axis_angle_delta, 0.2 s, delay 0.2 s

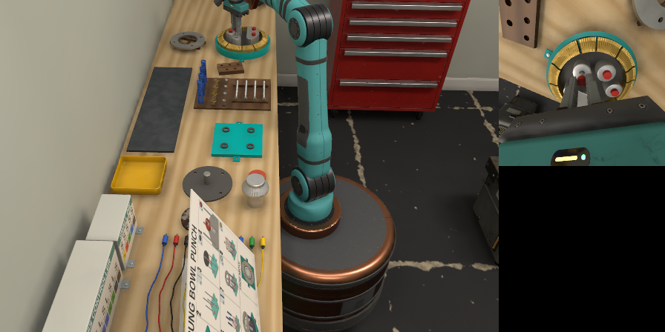R 527 -480 109, 0 0 -100, 87 -49 0, 16. Camera -95 1352 1061, 22 -71 -67, -95 -30 1

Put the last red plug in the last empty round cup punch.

position: 0.0 0.1 -0.4; rotation: -0.48 -0.87 -0.12 0.3; gripper: 0.0
